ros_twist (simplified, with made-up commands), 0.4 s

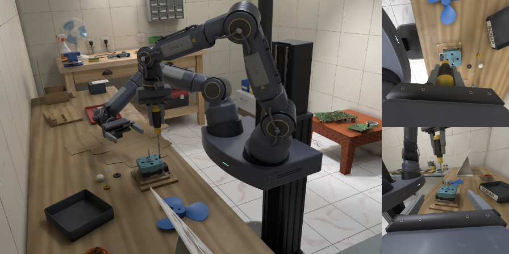R 468 -207 131, -26 96 -7, 97 26 0, 110. L 404 -23 239, 0 0 -100, 98 -19 0, 29. Base. Camera 727 977 640, -38 -84 -38, -90 43 -5

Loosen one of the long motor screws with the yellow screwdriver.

right_twist: {linear: {x: 0.000, y: 0.000, z: 0.000}, angular: {x: 0.00, y: 0.00, z: 0.00}}
right_gripper: {position: 0.110}
left_twist: {linear: {x: 0.009, y: -0.001, z: -0.001}, angular: {x: -0.01, y: 0.02, z: -2.24}}
left_gripper: {position: 0.000}
cmd_vel: {linear: {x: 0.000, y: 0.000}, angular: {z: 0.000}}
